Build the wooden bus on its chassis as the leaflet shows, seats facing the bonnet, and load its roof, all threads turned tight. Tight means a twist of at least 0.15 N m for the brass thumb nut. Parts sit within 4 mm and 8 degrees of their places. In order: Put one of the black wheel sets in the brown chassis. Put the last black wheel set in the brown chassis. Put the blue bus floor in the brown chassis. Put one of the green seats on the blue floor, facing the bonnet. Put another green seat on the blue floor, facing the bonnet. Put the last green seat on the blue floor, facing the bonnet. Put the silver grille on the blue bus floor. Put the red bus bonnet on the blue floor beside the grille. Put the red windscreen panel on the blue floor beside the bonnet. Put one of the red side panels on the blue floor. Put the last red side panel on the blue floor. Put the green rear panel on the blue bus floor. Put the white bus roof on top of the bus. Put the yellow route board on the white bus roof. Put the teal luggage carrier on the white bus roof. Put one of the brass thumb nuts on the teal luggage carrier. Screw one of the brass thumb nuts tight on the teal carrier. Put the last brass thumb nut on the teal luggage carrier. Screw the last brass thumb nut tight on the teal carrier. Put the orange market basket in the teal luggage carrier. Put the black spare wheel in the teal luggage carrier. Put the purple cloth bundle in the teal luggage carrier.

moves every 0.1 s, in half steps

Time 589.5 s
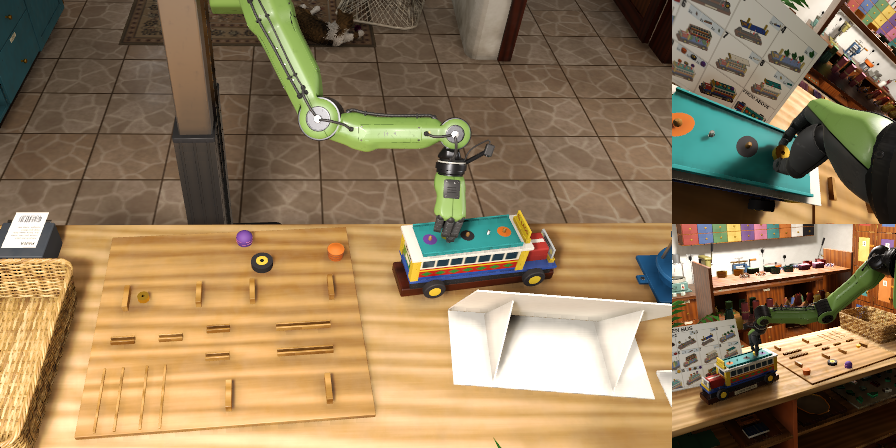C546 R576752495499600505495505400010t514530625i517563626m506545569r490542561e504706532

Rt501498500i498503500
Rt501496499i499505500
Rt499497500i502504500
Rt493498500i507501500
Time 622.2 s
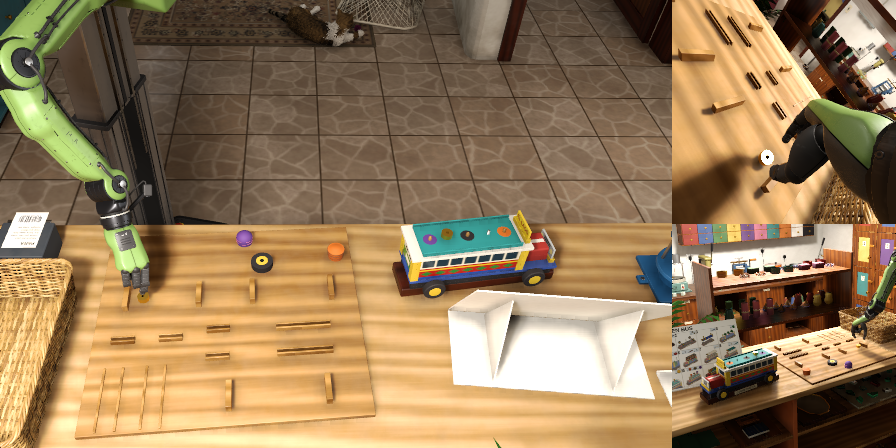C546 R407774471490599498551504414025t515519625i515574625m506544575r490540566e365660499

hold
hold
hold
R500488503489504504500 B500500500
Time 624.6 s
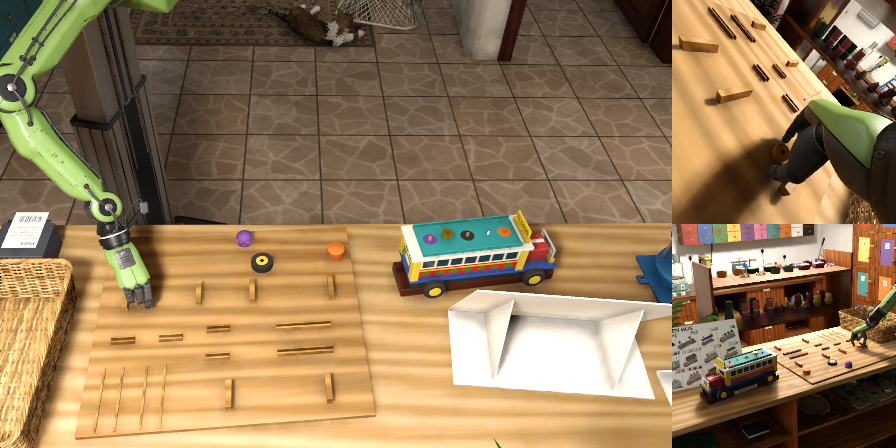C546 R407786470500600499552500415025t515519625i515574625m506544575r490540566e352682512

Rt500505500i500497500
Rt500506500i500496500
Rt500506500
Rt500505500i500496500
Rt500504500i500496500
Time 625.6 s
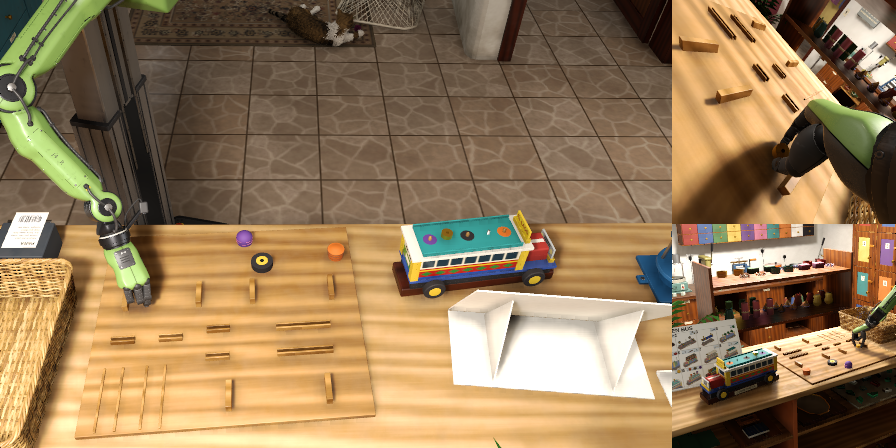C546 R407786470500600500552500415010t515530625i515566625m506544575r490540566e352682512

Rt500506498i500495499m500500498r500500499
Rt500511497i501491498m500500497r500500497
Rt501512497i502489497m500500497
Rt501512497i502488497m500500497r500500497
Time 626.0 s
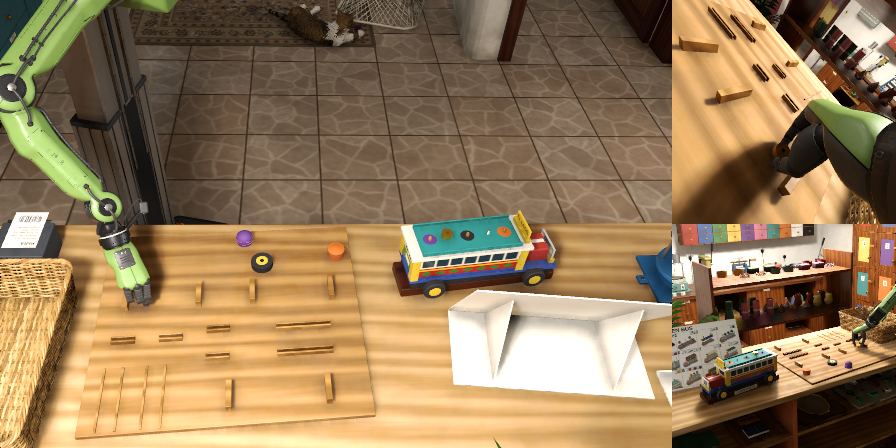C546 R407786470500600500552500415009t515531624i515566626m506544572r490540564e352682512

Rm500500497r500500497
Rm500500497
Rm500500497r500500497
hold
Rm500500497r500501497
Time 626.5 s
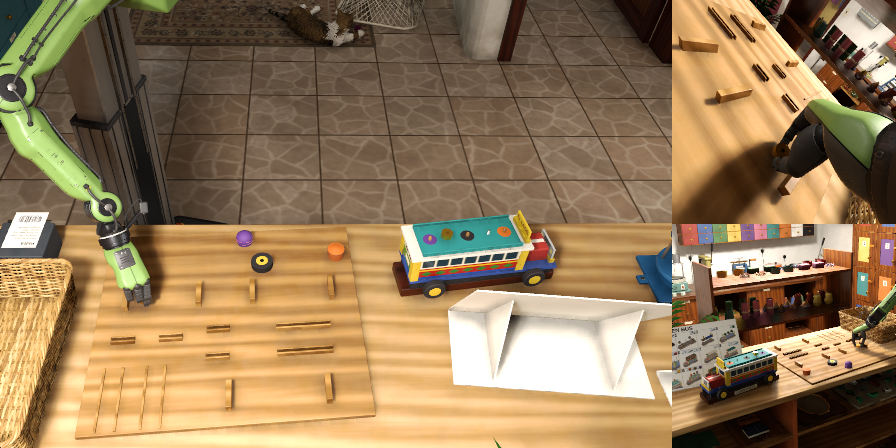C546 R407786470500600500552500415008t515531624i516565625m506544568r490540560e352682512

hold
R500500503m500500497r500501498
hold
Rm500501498r500501498
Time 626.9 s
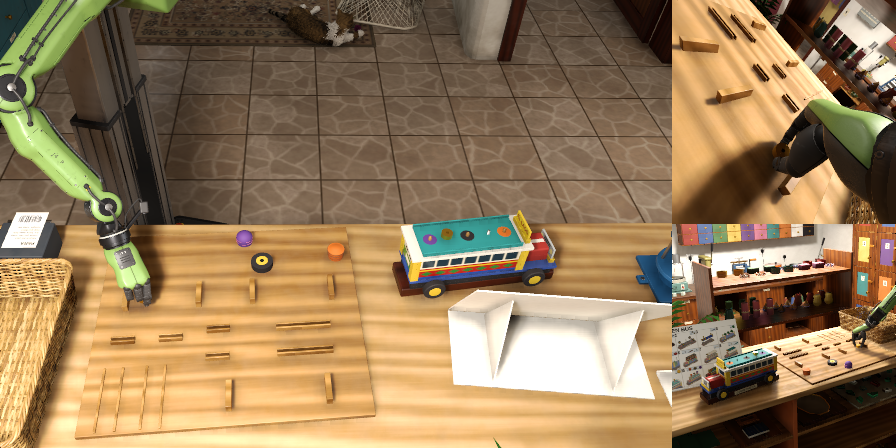C546 R407786470500600500552500415008t515531624i516565626m506544564r490542557e352682512

hold
R500500500
R500496500
R500488500
R498472496499502504500
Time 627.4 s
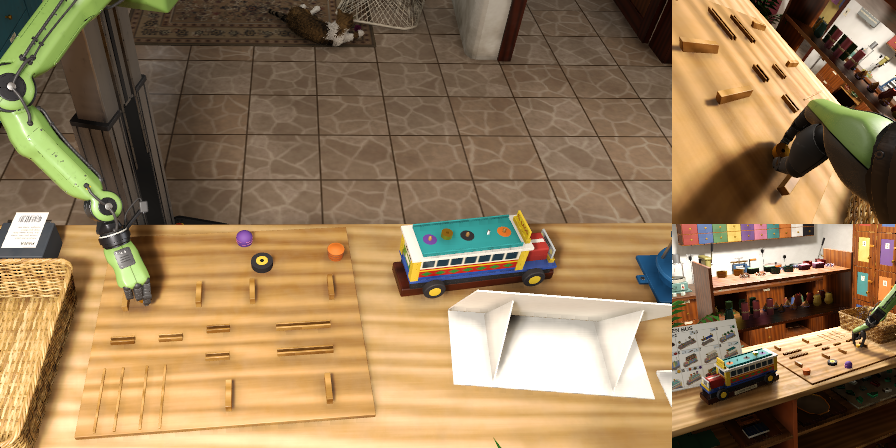C546 R407785470499600500552500415009t515531624i516565626m506545563r490542556e352681511

R498452493495506512500
R506442500491510513500
R516444512488514511500
R536458523489518498500
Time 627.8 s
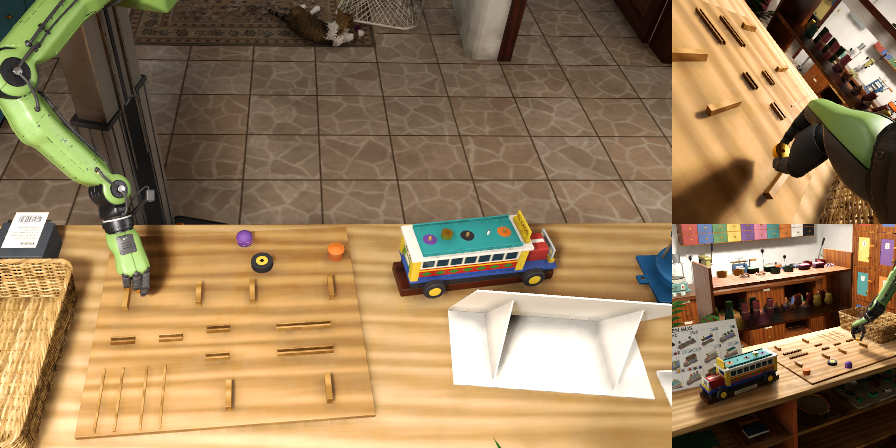C546 R408775470492599494546498411009t515531624i516565626m506545563r490542556e360666502

R559476530492522485500
R576490529492526479500
R587494526492528482500
R599490520492530488500
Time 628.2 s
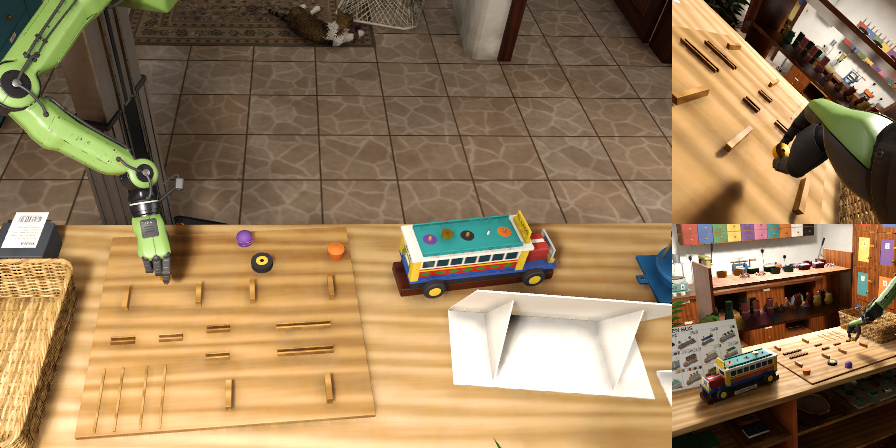C546 R421772475501599488531489406009t515531624i516565626m506545563r490542556e356681509

R606482513495532493500
R605472504498532499500
R600460498502532501500
R592450493504530501500t502512497m500500499r500501500
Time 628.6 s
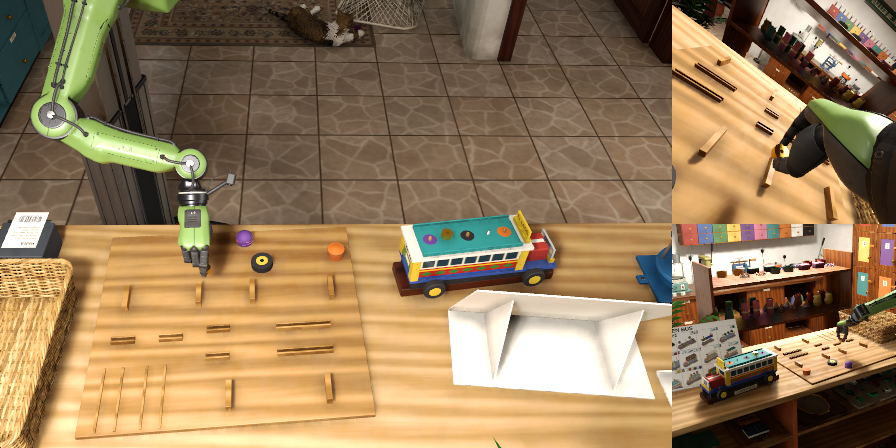C546 R442768477502599486508486401009t515531624i516565626m506545563r490542556e371705520

R586440487507528501500
R580432482507524501500
R574426480507522501500
R567422479508520499500
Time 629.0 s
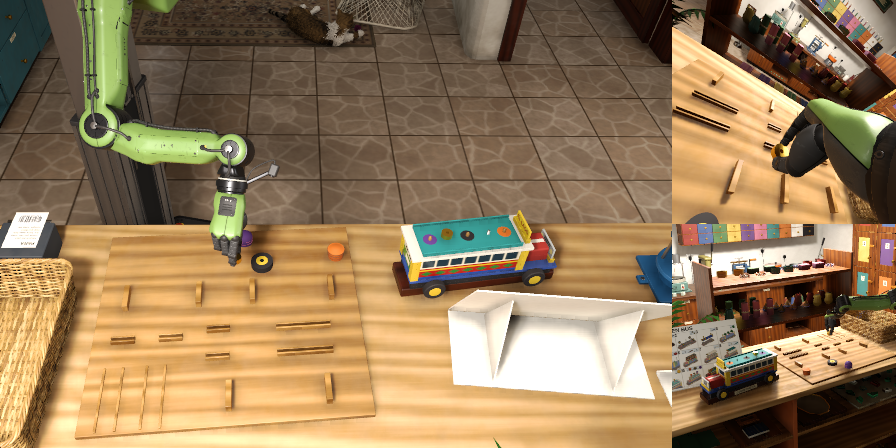C546 R460755475498600491489491401009t516531625i516565626m506545562r490543556e394709521

R561418476507516498500
R550424480507512498500
R534440485505510497500
R519464490
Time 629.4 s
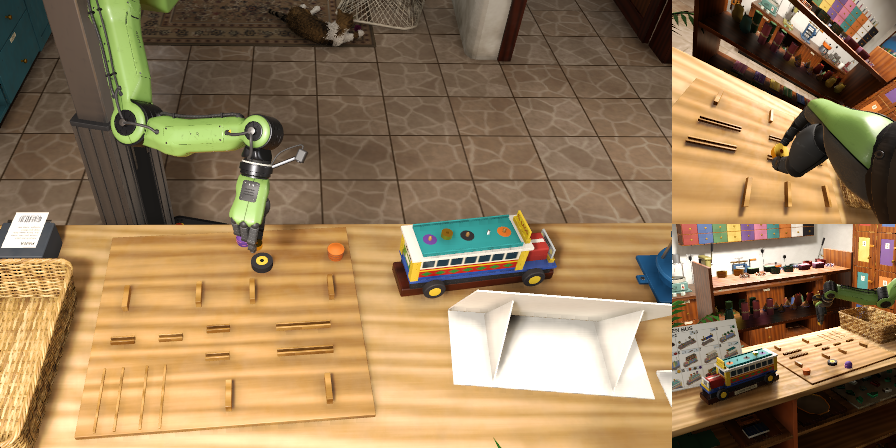C546 R473738471499600498477498403009t516531625i516565626m506545562r490543556e410705520

R507484495
R500496497500500500500
hold
hold
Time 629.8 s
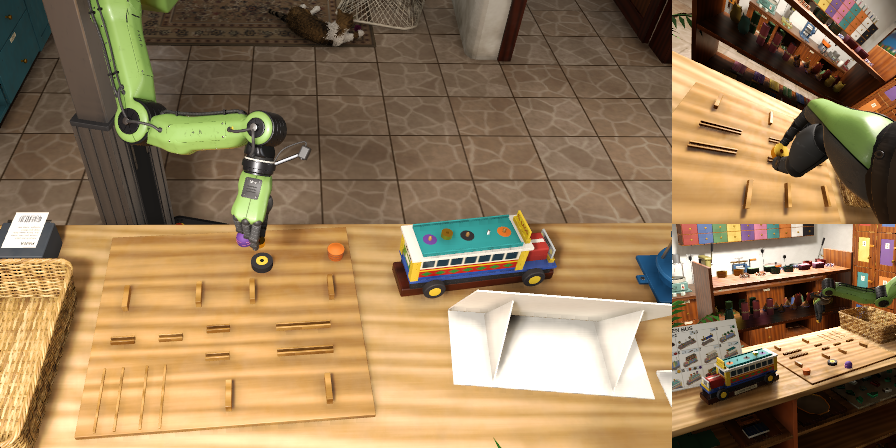C546 R474736470499600499476498403009t516531625i516565626m506545562r490543556e411704519

B502500501
B510500504
B520500509
B531500514
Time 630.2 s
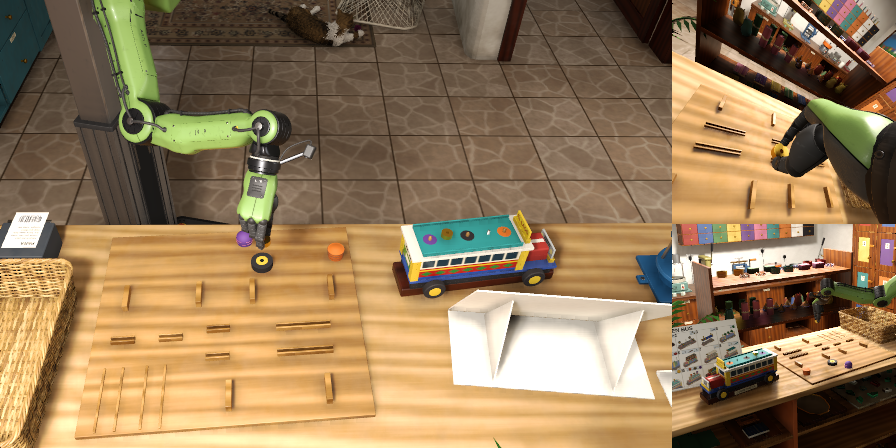C546 R479735470500600498477498403009t516531625i516565626m506545562r490543556e416704519

B541501518
R507502501 B550501522
B557501524
B563501526
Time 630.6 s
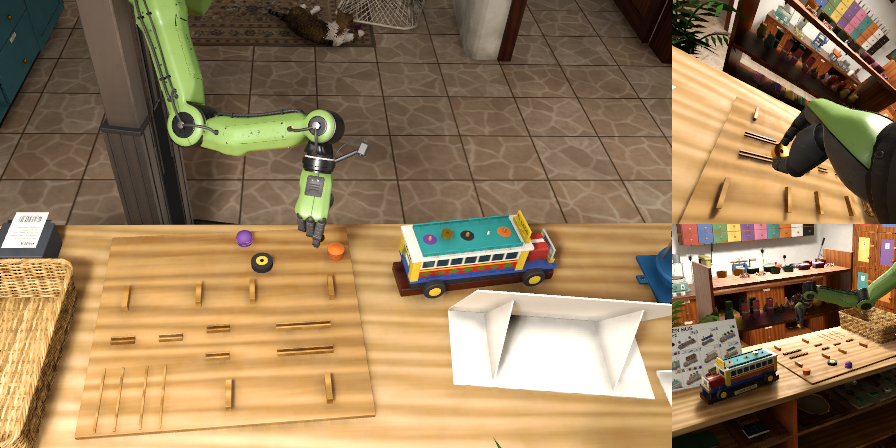C546 R509736473500600498483498401009t516531625i516565626m506545562r490543556e443704518

R502500501 B567502529
B569502530
B569502529
B568502528
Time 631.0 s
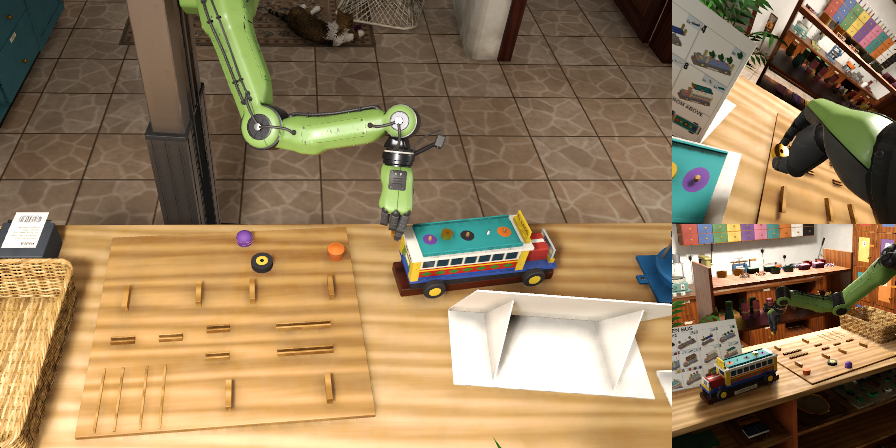C546 R550736481500600498492498400009t516532625i516565626m506545562r490543556e480704520

B565502528
B560502525
B553501522
B545501518
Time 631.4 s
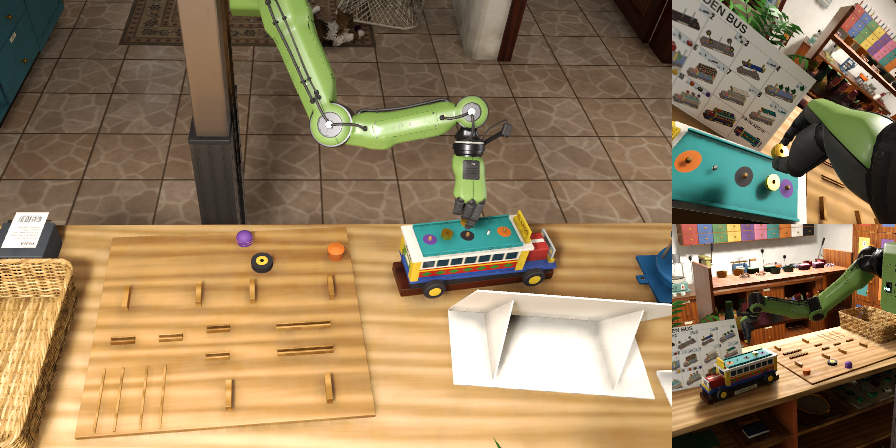C546 R587736491500600498499498400009t516531625i516565626m506545562r490543556e513704524

B536501515
R494496500 B526501512
B515500506
hold
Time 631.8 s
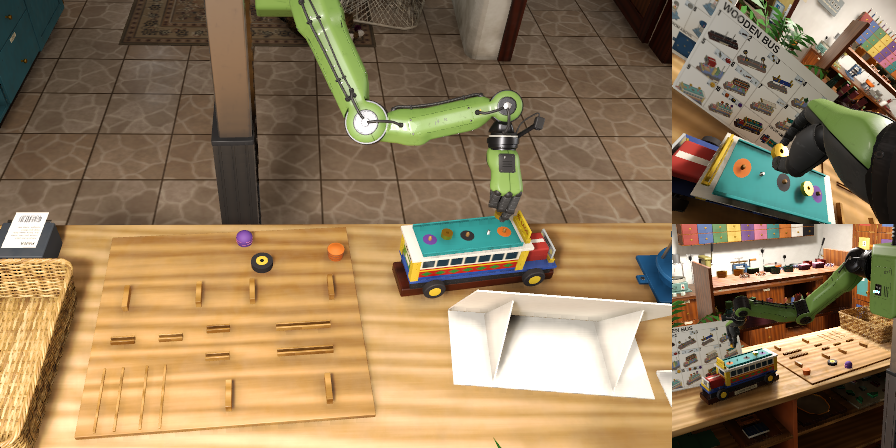C546 R603736497499600498503498400009t516531625i516565626m506545562r490543556e528704527

hold
hold
hold
hold
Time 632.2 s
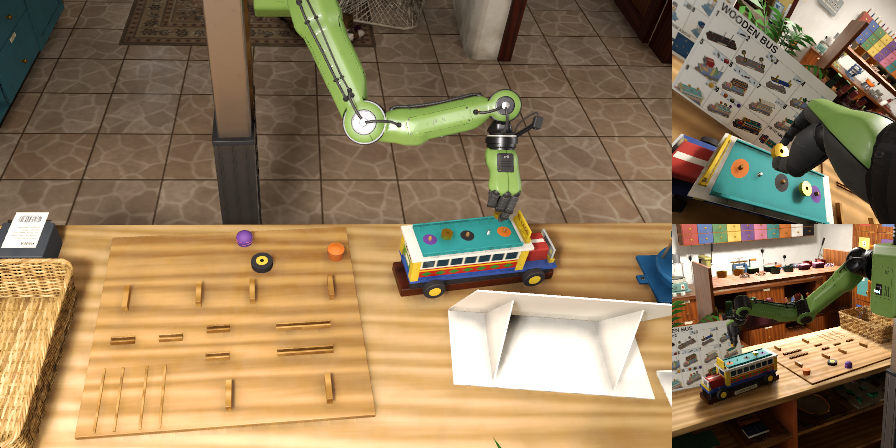C546 R602736496500600498503498400009t516531625i516565626m506545562r490543556e528704527

hold
hold
hold
R495520506500496500500
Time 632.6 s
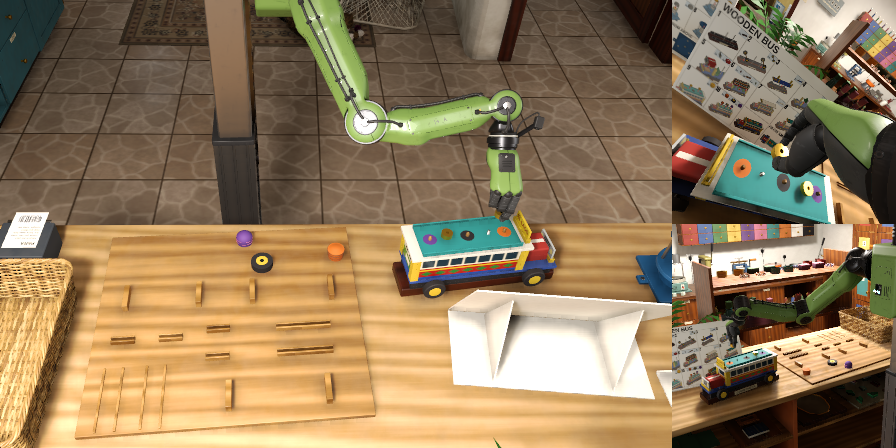C546 R602736496500600498503498400009t516531625i516565626m506545562r490543556e529704527

R492544515500492500500
R490554518502490501500
R488548516502490501500
R491530511
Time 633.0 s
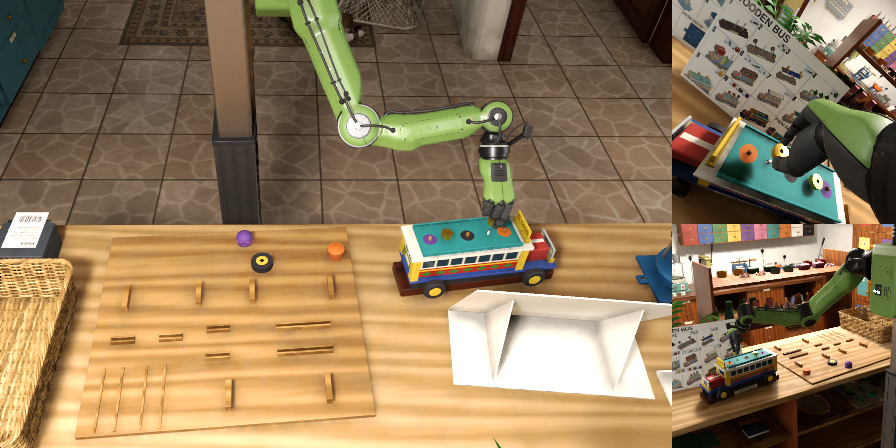C546 R600745499499600499509499400009t516532625i516565626m506545562r490543556e524708528

R496512505
R502500501500498500500
hold
hold
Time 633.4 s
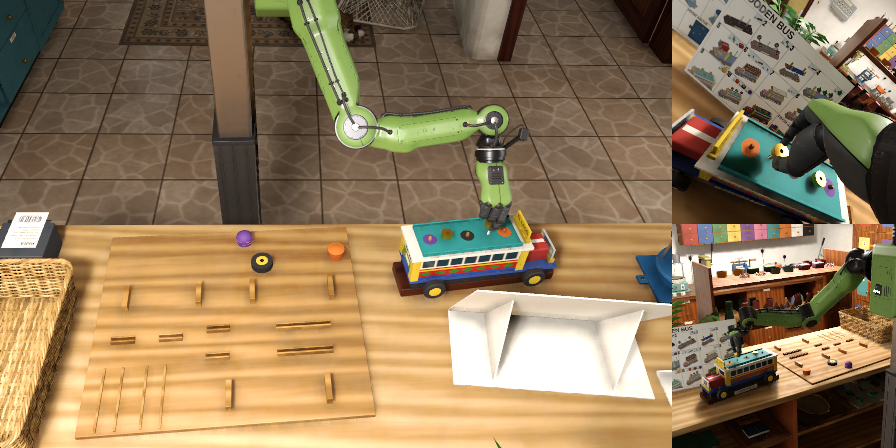C546 R600747500499600499511499401009t516531625i516565626m506545562r490543556e523708529

R501502498
R501504498500500497500
R503504500
R500502500
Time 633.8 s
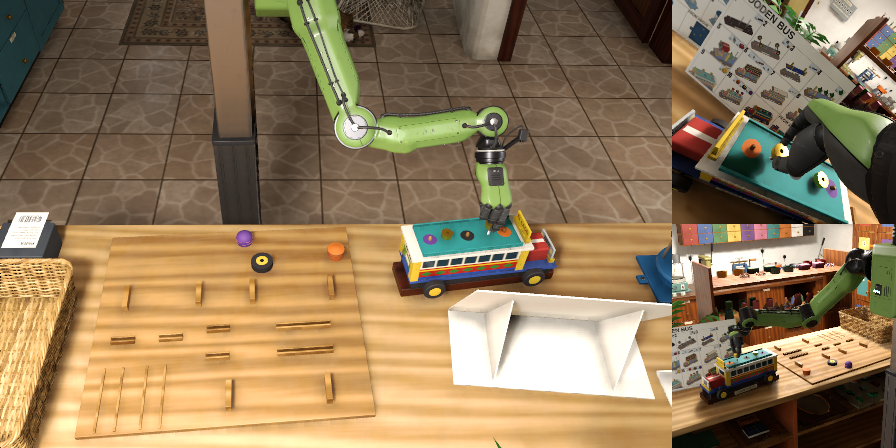C546 R600748500500600499511499401009t516531625i516565626m506545562r490543556e523708529

Rt501511497i501488496
hold
hold
R500500500
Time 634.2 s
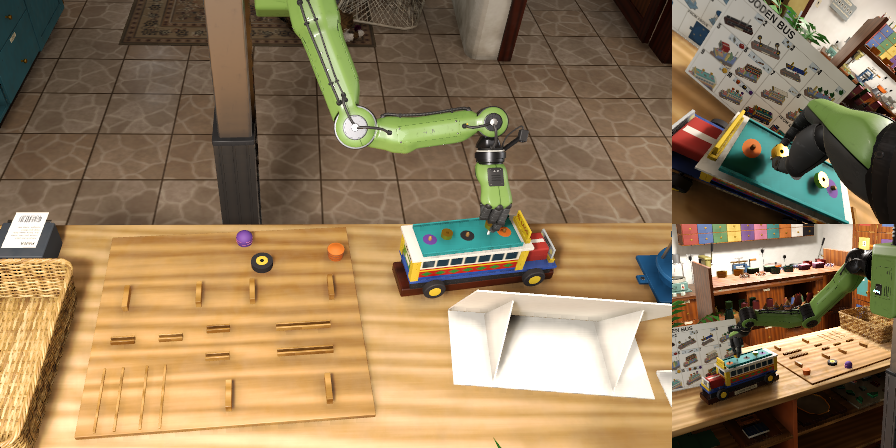C546 R600748500500600499511499401009t516531625i515565625m506545562r490543556e523708529

R500502500
R500504500
R499506502e500510500
R500508503e500512500
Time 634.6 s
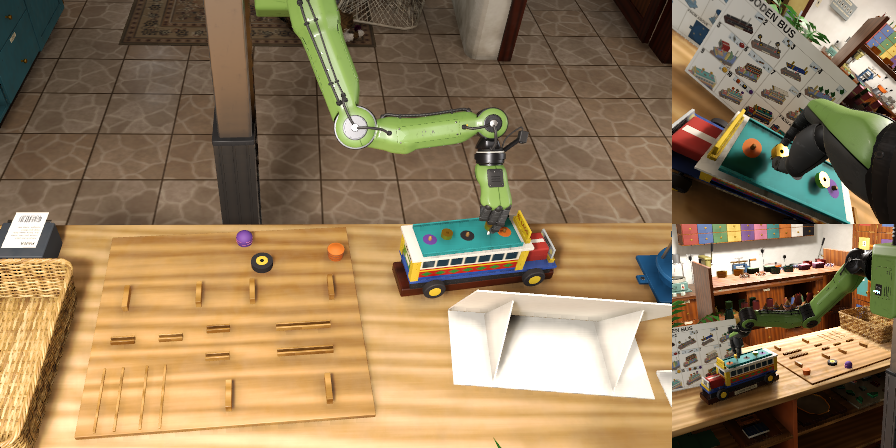C546 R600749500500600499511499401009t516531625i515565625m506545562r490543556e523709529

R502508501e500512500
R500506500e500508500
R500506500e498506499
R500504500e500506500
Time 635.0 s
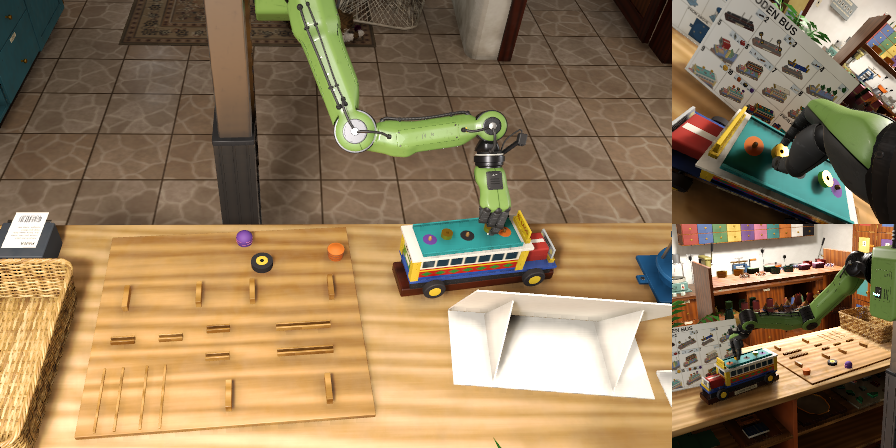C546 R600751500500600499511499401009t516531625i515565625m506545562r490543556e523711529

R500504500
hold
hold
Rt500507498i501493498m500500501r500500501
Rt500496500i500504500m500500502r500499502
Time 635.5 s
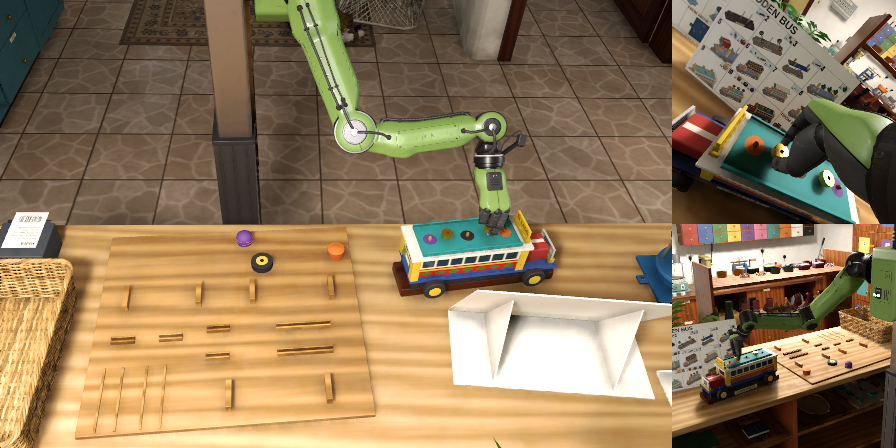C546 R600751500500600499511499401009t516531625i515565625m506545563r490543556e523712529

Rt499495500i501505500m500500503
Rt494497500i506503500r500499502
Rt488501500i511499500m500500502r500500502
Rt486506500i514495500m500499502r500500502
